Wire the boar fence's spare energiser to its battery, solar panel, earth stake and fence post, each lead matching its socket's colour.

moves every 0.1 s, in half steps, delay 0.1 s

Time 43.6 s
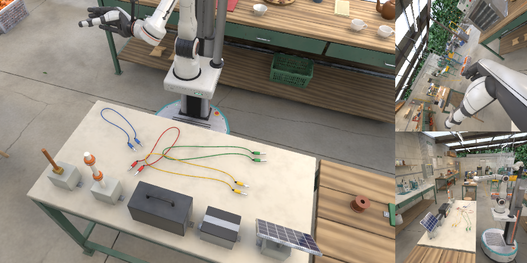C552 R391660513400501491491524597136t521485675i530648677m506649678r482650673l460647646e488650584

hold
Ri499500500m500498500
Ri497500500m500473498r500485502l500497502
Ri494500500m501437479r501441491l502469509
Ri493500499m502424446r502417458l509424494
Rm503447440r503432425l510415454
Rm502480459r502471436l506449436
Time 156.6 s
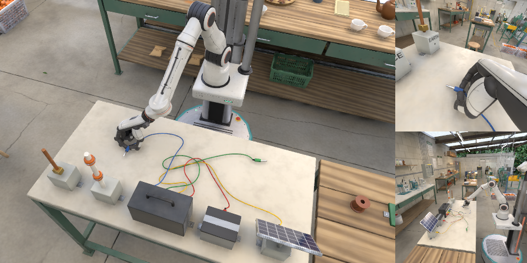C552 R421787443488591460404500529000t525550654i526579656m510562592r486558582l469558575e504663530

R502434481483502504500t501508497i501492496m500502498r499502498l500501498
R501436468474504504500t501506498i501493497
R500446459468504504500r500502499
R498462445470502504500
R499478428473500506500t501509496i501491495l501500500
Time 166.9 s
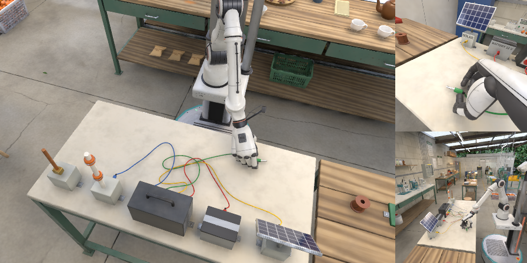C552 R572785428543590497491501400013t524542655i525591657m509562605r486557593l470555584e533656537

R498508504
hold
hold
Rt500502500i500497500
Rt500504500i500495500
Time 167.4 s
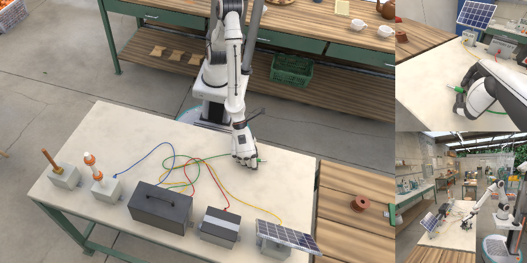C552 R572786428543590496491500400012t524543654i525591656m509562605r486557593l470555584e534657536

hold
Rt500503500i501496500
R497500501t499502500i500496500
Rt499502500i500496500
Rt499503501i500496501
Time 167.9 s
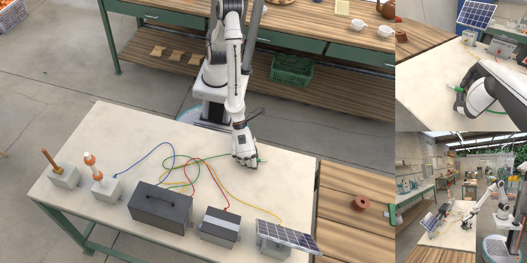C552 R572787428543590496491500400005t525547654i525584656m509562605r486557593l470555584e534657536

Rt499503501i500496501
Rt500504500i501495500
Rt500500499i501498499
Rt500504498i501496497m500500497r500500497l500501498
Rt500507497i501493496m500499495r500500496l501500496
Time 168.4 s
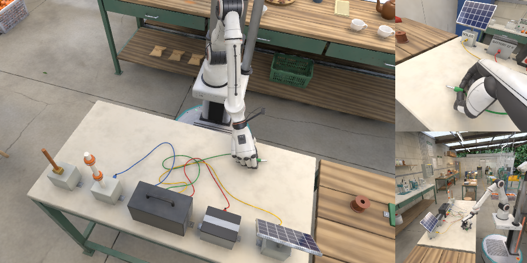C552 R572787428543590496491500400001t525549654i526581657m509562605r486557593l470555584e534657536

Ri501493496m500500495r500500496l501501496
Rt500509497i501492496m500500495r500500496l501501496
Rm500500496r500500496l501501496
Rt501508497m500500496r500501496
Rm500500496r500501496l500501497
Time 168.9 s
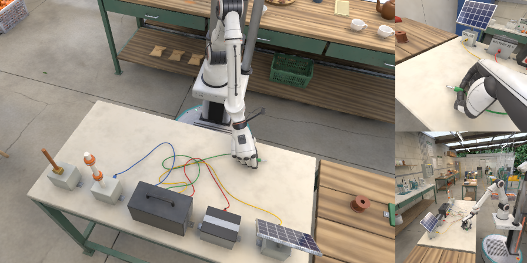C552 R572787428543590496491500400000t525550654i526580656m509562597r486557586l471557578e534657536

R497496501t501510496i502490496m500500496r499501496l500501497
R493480501t501513495i502487494m500500496r499501496l500501497
R481460503500504496500t501512495i502489494m500501496l500501497
R446454503502514490500t501511496i502490495r500502498l500501498
R411460503505522485500t501507498i501493497m500501497r500502498
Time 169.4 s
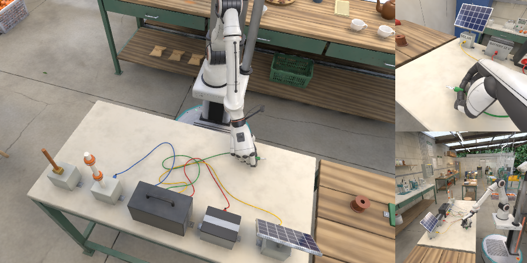C552 R569781428545589495488501401000t524551654i526579656m509563591r486558581l469559573e533656539

R391470505504526480500t501508497i501492496m500501498l500501499
R388478506503528477500t502509496i502491495m500501499r499502499
R391482505501530478500t502511495i502489494
R388486506500530480500t502513494i503488493
R388488506500530480500t502514494i503487493
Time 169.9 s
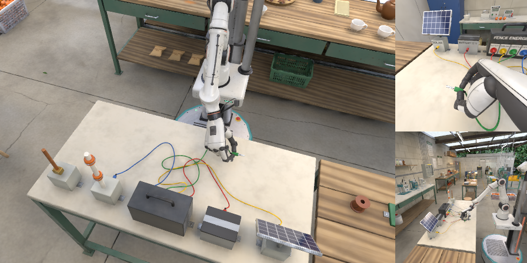C552 R541774428558580484464507407000t525551654i526579657m509564589r485561579l469560572e526653546

R391490505499528482500t502514493i503486492
R393492506498528484500
R392492508497530486500t502512494i501488493
R392492508497530488500t502513494i501487493
R395492507496528489500t502514493i501486492
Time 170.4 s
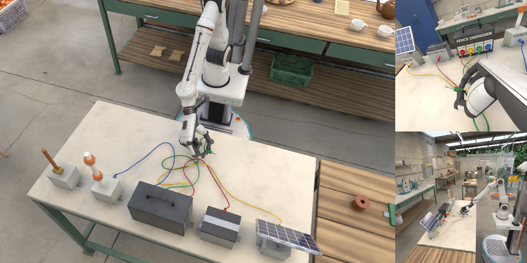C552 R512771429564569465442514420000t525551654i527579657m509564589r485561579l469560572e520653547

R394492504498528490500
R394492504498528490500
R394494504498528495500
R395494505497528497500
R397496506500528496500
